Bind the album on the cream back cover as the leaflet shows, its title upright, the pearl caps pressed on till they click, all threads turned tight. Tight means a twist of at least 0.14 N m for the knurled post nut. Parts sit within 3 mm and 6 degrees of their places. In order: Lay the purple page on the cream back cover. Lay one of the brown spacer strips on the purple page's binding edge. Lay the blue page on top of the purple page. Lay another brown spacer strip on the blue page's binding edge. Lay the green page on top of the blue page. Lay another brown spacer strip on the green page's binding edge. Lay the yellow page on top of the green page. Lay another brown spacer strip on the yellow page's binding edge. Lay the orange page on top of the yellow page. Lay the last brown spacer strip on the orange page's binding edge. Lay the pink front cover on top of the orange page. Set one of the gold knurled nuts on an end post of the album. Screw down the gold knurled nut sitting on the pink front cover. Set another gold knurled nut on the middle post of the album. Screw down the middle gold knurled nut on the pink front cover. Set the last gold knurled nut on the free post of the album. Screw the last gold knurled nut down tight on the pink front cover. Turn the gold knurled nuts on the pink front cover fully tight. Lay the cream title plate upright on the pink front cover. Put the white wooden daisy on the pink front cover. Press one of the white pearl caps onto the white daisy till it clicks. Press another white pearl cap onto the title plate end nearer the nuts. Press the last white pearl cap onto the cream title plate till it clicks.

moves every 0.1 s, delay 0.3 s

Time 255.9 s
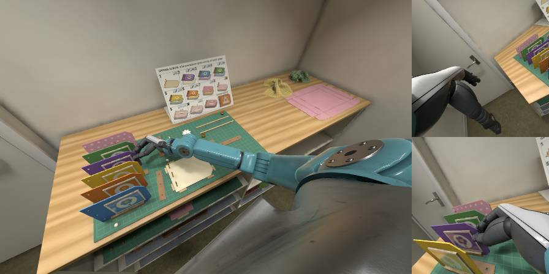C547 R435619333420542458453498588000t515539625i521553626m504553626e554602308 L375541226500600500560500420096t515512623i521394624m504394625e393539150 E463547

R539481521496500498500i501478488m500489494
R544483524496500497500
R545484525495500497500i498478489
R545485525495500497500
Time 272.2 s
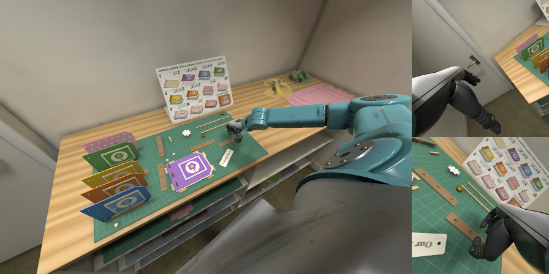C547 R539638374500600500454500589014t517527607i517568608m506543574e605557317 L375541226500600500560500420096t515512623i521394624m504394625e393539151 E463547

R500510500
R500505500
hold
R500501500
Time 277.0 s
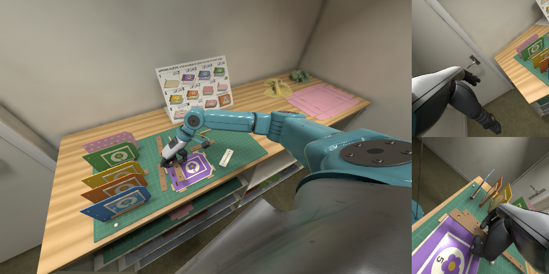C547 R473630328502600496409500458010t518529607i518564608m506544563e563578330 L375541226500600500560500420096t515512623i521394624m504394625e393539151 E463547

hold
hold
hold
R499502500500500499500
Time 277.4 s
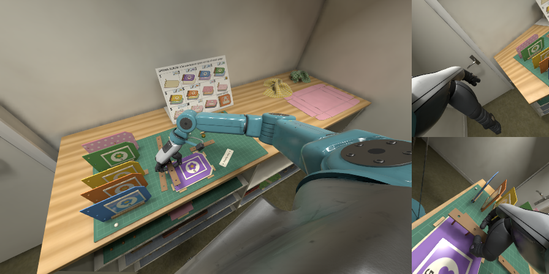C547 R469631325502600496412500453010t518529607i518564608m506544563e558579329 L375541226500600500560500420096t515512623i521394624m504394625e393539151 E463547

R499505499500499498500
R499508499500499498500
R499509500
R500512500
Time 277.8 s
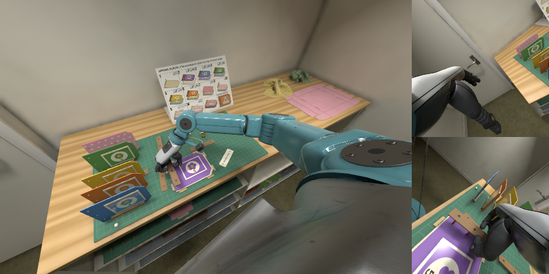C547 R469632325503600497412501453010t518529607i518564608m506544563e558579329 L375541226500600500560500420096t515512623i521394624m504394625e393539151 E463547

R500514500
R500516500
R500515500
R500509500
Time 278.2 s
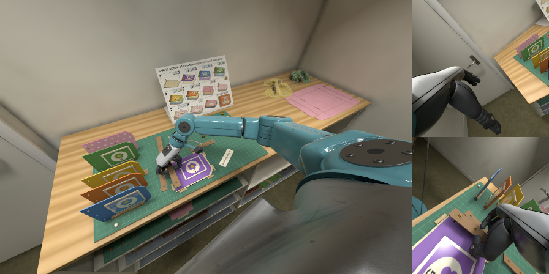C547 R469637325504600497412502452010t518529607i518564608m506544563e556581328 L375541226500600500560500420096t515512623i521394624m504394625e393539151 E463547

hold
hold
Rt500506497i501494497
Rt500502499i500498499
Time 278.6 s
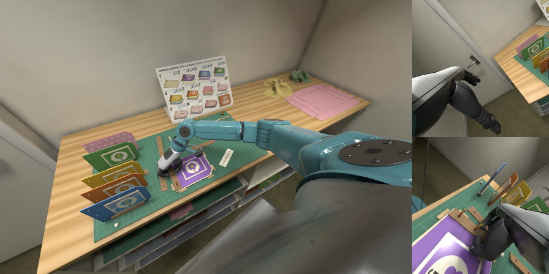C547 R469642325504600496412502452010t518529607i518564608m506544563e555583327 L375541226500600500560500420096t515512623i521394624m504394625e393539151 E463547

Rt500499500i500501500
Rt500498500
Rt500497500i500502500
Rt500499500i500502500m500499504
Rm500499507
R500497500t499501500m500499507
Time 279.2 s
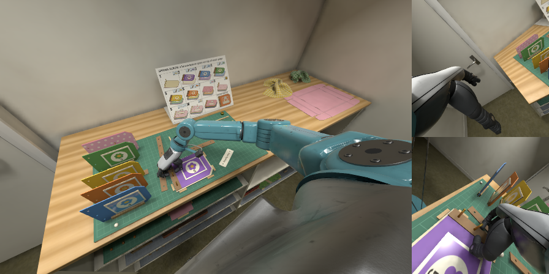C547 R469641325504600497412502452011t518528607i518564608m506544563e555583327 L375541226500600500560500420096t515512623i521394624m504394625e393539151 E463547

R500492500t499500500m500500506
R500483500
R500475500m500501503
R500472500
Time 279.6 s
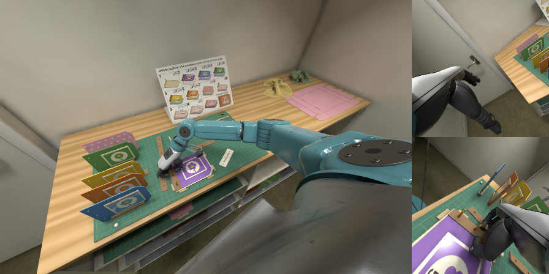C547 R469641325504600497412502452013t518527607i518566608m506543569e556583327 L375541226500600500560500420096t515512623i521394624m504394625e393539151 E463547

R500474500m500500501
R500484500
hold
hold
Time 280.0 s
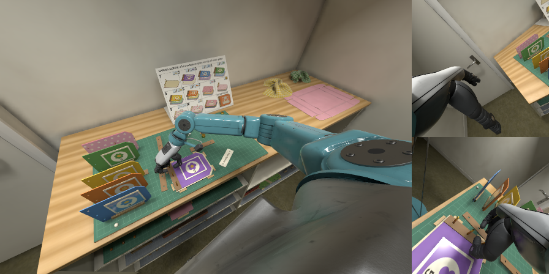C547 R469632325504600497412502452013t517527607i518566608m506544574e557579329 L375541226500600500560500420096t515512623i521394624m504394625e393539151 E463547

R500500500
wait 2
Rt500500501i499502502m500500501
Rt501494509i499509511m499501512
Rt500480516i500524517m498509531
Rt499469515i503532513m498537546
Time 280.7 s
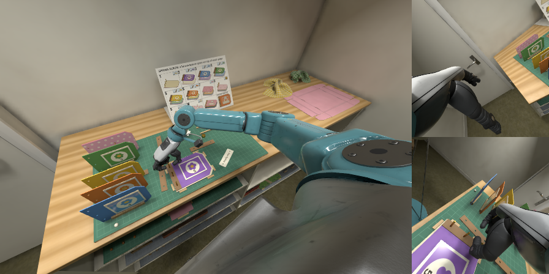C547 R469628325504600497412502452013t517527607i518566608m506543574e557578330 L375541226500600500560500420096t515512623i521394624m504394625e393539151 E463547

Rt500471508i505527504m499559536
Rt499481500m500551516
Rt498491499
Rt498496499m500509499
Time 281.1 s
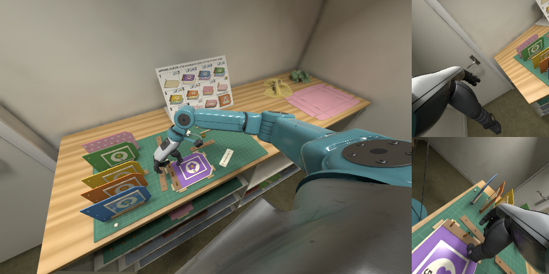C547 R469628325504600497412502452051t517508623i517592626m504554609e557578330 L375541226500600500560500420096t515512623i521394624m504394625e393539151 E463547

Rm500503500
hold
hold
R499498498496505501500t500505501i500494501m500494500
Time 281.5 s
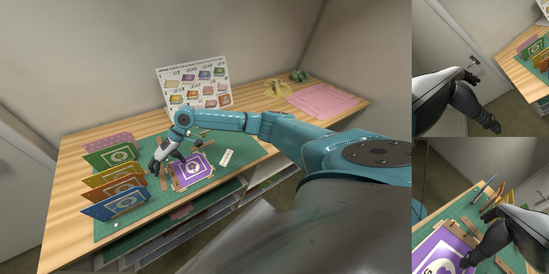C547 R469628325504600497412502452096t516489623i521604625m504604625e557578330 L375541226500600500560500420096t515512623i521394624m504394625e393539151 E463547

R498496496492511503500t500511501i500489501m500488500
R498495494489514504500t500512501i500490500m500488500
R498495494489514504500t500513500i500494499m500488500e512502497
R498496494489513504500t499512500i500493499m500488500e512502497
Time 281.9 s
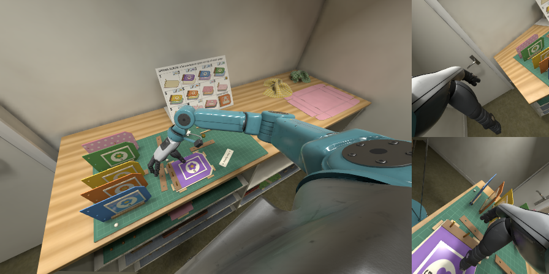C547 R469627325504600494411501454096t515489623i521602625m504605625e557578330 L375541226500600500560500420096t515512623i521394624m504394625e393539151 E463547

R498497494489513504500t499512500i500490500m500488500
R499497494489514504500t500512500i500489500m500488500
R498497494489514504500t500511500i500489500m500488500
R498497494489513504500t500510500i500489500m500488500
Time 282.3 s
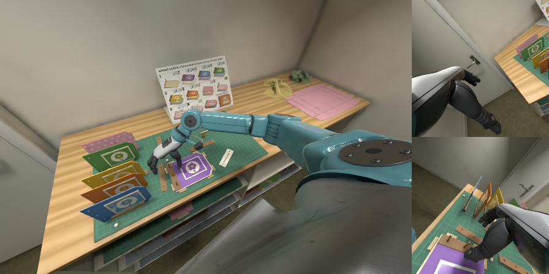C547 R467625321495598479404490474068t515506624i521590626m504588625e562580328 L375541226500600500560500420096t515512623i521394624m504394625e393539151 E463547

R498497494488513504500t500509500i500488500m500488500
R499498494488514504500t500509500i500487500m500489500
R499498494489514503500t500510500i500493500m500494500
R499498494489514503500t500504500i500494500m500496500
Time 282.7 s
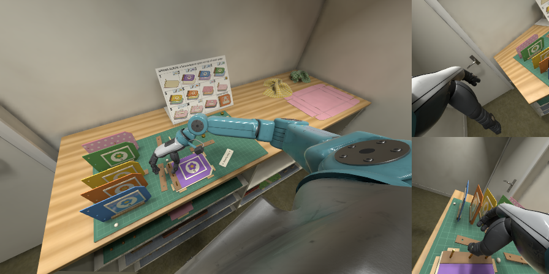C547 R466624318484592465402482496040t515519624i521575626m504573626e568582326 L375541226500600500560500420096t515512623i521394624m504394625e393539151 E463547

R498498494489513504500t500504500
R499498494489513504500t500503499i500496499m500498499
R499498494489514504500t501509498i500493498m500497499
R499498493489514504500t500501500i500500499m499500500
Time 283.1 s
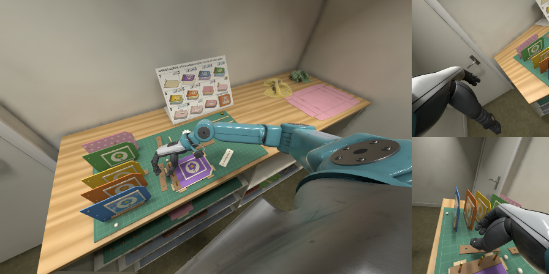C547 R465622315472584455404478520019t515530625i521564626m504562626e573584323 L375541226500600500560500420096t515512623i521394624m504394625e393539151 E463547

R498499492489514504500i500502500m500501500
R498498492489513504500
R498498492489513504500
R499498493489514504500
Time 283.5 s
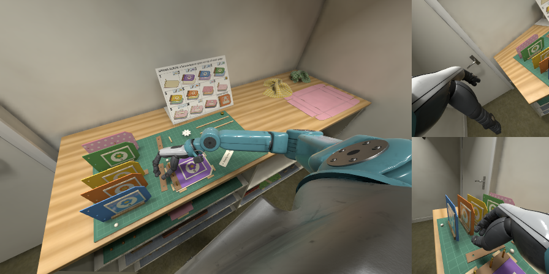C547 R464621313457574449412478542009t516535624i521558624m504560625e578587319 L375541226500600500560500420096t515512623i521394624m504394625e393539151 E463547

R499498492489514504500
R498498492489513504500
R497498491489513503500
R497497491489514503500
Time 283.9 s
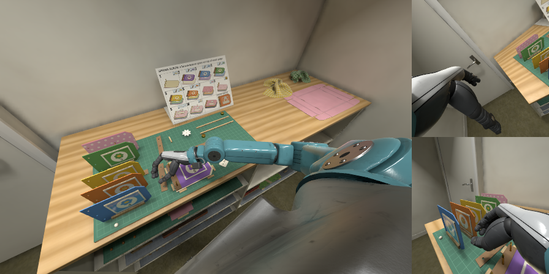C547 R463620309443563448424482562014t515532624i521561625m504561625e581593311 L375541226500600500560500420096t515512623i521394624m504394625e393539150 E463547

R498497490489514504500
R498497490490513504500
R498497491491512503500
R498498494494508501500
